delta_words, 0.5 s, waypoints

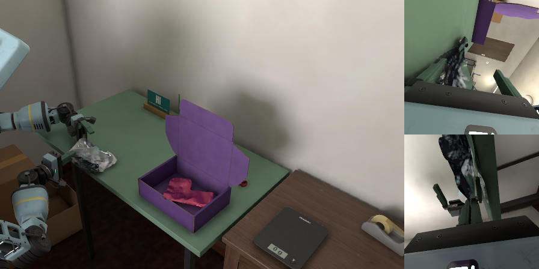R -472 964 1240, 51 2 86, -10 99 4, 2. L -404 933 1287, 66 19 -73, 12 -98 -14, 109. Base. Camera 1000, 3 56 83, 100 -5 0

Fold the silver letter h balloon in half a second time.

R right 16 down 4 near 6 tipnear 4 cw 1 tipright 2 open 2 L right 2 down 2 away 4 tipaway 0 open 1 B500500500
